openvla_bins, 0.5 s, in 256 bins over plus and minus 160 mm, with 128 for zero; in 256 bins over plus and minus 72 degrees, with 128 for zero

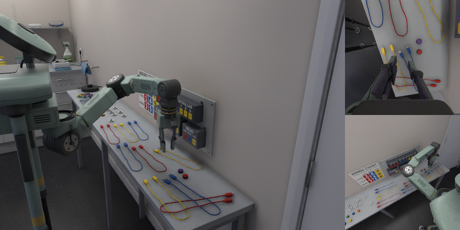R -20 127 1150, -3 92 38, 96 -8 27, 28. Base. Camera 678, 1 -94 -34

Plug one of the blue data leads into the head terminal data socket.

157 163 140 144 97 126 60 128 128 128
